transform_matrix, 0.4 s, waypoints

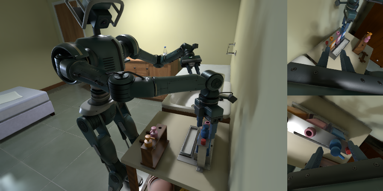R 607 -108 152, 0 0 -100, 65 -76 0, 70. L 502 195 285, 42 -73 -53, -87 -49 -1, 30. Base. Camera 642 -641 546, -45 79 -42, 88 46 -8
right matrix: 0.757 0.654 0.001 0.607 0.654 -0.757 -0.001 -0.108 0.000 0.001 -1.000 0.152; gripper: 0.070
left matrix: 0.258 -0.869 0.422 0.502 -0.469 -0.494 -0.732 0.195 0.845 -0.009 -0.535 0.285; gripper: 0.030
base: 0.000 0.000 0.000

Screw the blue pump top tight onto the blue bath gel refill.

right matrix: 0.022 1.000 0.002 0.607 1.000 -0.022 -0.001 -0.108 -0.001 0.002 -1.000 0.152
left matrix: 0.260 -0.869 0.422 0.502 -0.469 -0.495 -0.731 0.195 0.844 -0.008 -0.536 0.285
